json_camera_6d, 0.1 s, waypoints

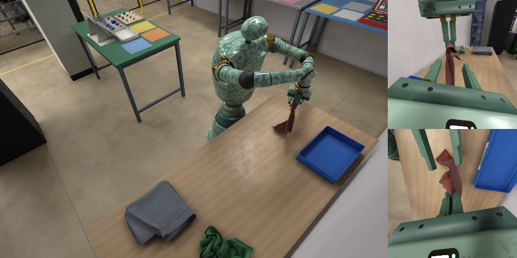R 572 -132 1224, 5 66 75, 88 32 -35, 4. L 604 -162 1285, -48 68 -55, -82 -12 56, 50. Base. Camera 1975, -6 -66 -75
{"right": {"position": [0.572, -0.132, 1.224], "rotation": [0.467, -0.677, 0.569, 0.882, 0.318, -0.347], "gripper": 0.004}, "left": {"position": [0.604, -0.162, 1.285], "rotation": [-0.315, -0.724, -0.614, -0.818, -0.121, 0.562], "gripper": 0.050}, "base": [0.000, 0.000, 0.000]}

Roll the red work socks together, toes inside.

{"right": {"position": [0.584, -0.150, 1.239], "rotation": [0.462, -0.679, 0.571, 0.885, 0.315, -0.342], "gripper": 0.000}, "left": {"position": [0.604, -0.162, 1.285], "rotation": [-0.311, -0.724, -0.615, -0.819, -0.124, 0.560], "gripper": 0.050}, "base": [0.000, 0.001, 0.000]}
